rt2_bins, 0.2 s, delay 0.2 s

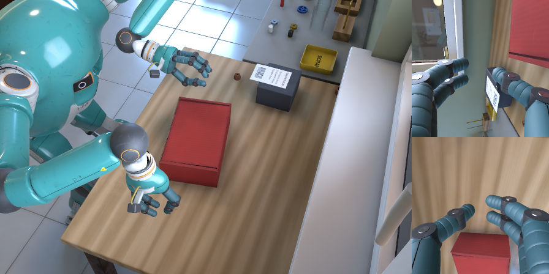R 572 -373 139, 17 3 -99, -97 -15 -17, 14, tips 0 -16 145, 12 15 147, -12 15 147. L 517 37 165, 97 -3 -25, -25 1 -97, 30, tips 0 24 145, 12 -22 147, -12 -23 147. Base. Camera 840 -792 1000, -22 59 -78, 93 36 0

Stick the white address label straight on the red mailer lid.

0 128 128 128 128 128 128 227 128 128 128 128 128 128 128 128 128 128 128 128 128 128 128 195 128 128 128 128 128 128 128 128 128 133 151 128
